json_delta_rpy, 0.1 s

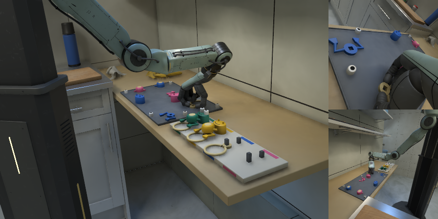R 464 -340 4, 0 -1 -100, 29 96 -1, 11, tips 22 34 129, 23 78 130, 8 52 89, -13 48 79. Base. Camera -778 -619 493, 89 29 -36, 28 -96 -8

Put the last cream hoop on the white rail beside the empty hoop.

{"arm": {"position": {"x": -0.2, "y": -0.4, "z": 3.0}, "grip": 0.00, "thumb": {"thumb_x": 0.0, "thumb_y": 2.4, "thumb_z": -0.5}, "index": {"index_x": 0.4, "index_y": -2.1, "index_z": -0.9}}}
